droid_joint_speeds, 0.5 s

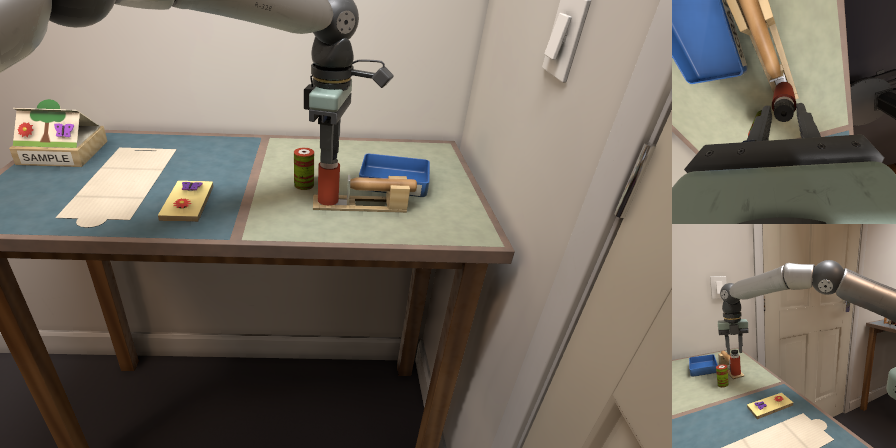R joints 33 62 -33 50 30 75 45, 526 -501 110, 0 0 -100, -97 23 0, 36. Torso joints 517. Base. Camera -255 -507 466, 84 -1 -55, 1 -100 4

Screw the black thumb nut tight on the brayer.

[0.11, -0.06, 0.30, 0.01, -0.27, -0.06, -1.97, 0.68, -0.001, 0.000, 0.000, 0.000]
